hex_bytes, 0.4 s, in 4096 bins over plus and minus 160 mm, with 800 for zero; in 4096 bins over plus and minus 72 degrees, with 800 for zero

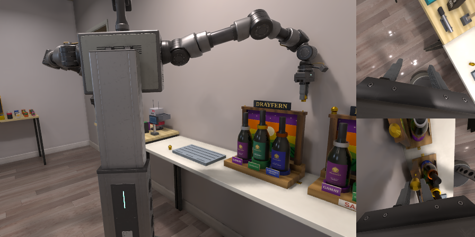R 612 124 1064, 0 100 0, -77 0 -63, 26. L -551 234 1541, 3 94 34, 100 0 -8, 66. Base. Camera 542, -1 19 98, 100 4 0

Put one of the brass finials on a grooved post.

8017FF877800800800CEB800800800800800800667800800800
